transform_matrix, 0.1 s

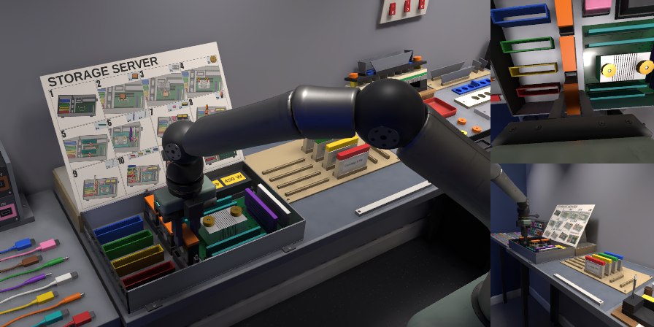R 497 436 81, 0 0 -100, 0 -100 0, 24. Camera -227 790 825, 68 -46 -57, -53 -85 4
matrix: 1.000 -0.001 -0.002 0.497 -0.001 -1.000 0.002 0.436 -0.002 -0.002 -1.000 0.081; gripper: 0.024

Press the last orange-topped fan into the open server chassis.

matrix: 1.000 -0.001 -0.002 0.498 -0.001 -1.000 0.001 0.436 -0.002 -0.001 -1.000 0.081; gripper: 0.000
